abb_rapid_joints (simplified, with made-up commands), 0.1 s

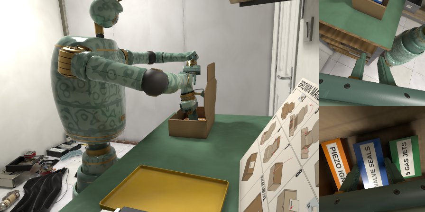R joints 84 12 -93 90 94 -102 124, 506 -9 19, 23 -4 -97, -20 -98 0, 53. L joints 93 72 -86 80 162 -102 -55, 482 385 159, -2 -67 -74, -100 2 1, 27. Torso joints 298. Base. Camera 521 -1002 349, -17 96 -23, 98 16 -6
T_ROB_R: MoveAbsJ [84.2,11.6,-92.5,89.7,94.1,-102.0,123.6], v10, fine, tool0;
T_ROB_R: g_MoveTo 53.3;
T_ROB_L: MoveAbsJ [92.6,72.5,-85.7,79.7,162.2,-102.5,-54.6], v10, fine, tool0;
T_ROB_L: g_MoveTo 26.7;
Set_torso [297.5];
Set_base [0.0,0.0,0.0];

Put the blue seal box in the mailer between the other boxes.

T_ROB_R: MoveAbsJ [84.2,11.7,-92.6,89.8,93.9,-102.0,123.8], v20, fine, tool0;
T_ROB_R: g_MoveTo 68.3;
T_ROB_L: MoveAbsJ [92.6,72.5,-85.7,79.8,162.2,-102.5,-54.6], v10, fine, tool0;
